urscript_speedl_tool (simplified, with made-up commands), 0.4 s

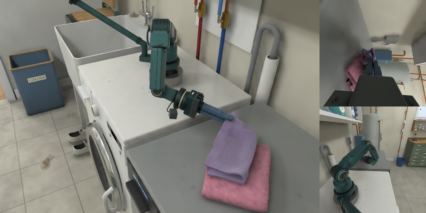R 207 510 638, 88 17 -44, 11 -98 -18, 5. Camera 595, 0 59 81, 100 0 0

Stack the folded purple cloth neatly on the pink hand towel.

speedl(in_tool([0.000, -0.002, 0.001, 0.00, -0.01, -0.04]), a=5)
rq_move(129)
